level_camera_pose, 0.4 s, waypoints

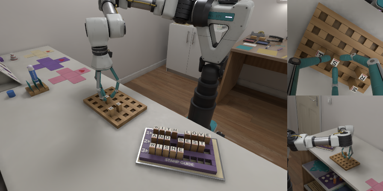R -167 421 619, 0 100 0, 73 0 -69, 27, tips 0 -20 199, 18 10 199, -18 10 199. Base. Camera 477, 0 56 83, 100 0 0
R458605405500600500573500431027t500500500i500500500m500500500 B500500500

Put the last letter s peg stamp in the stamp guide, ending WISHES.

R458605405500600500573500431019t500504500i496498500m504498500
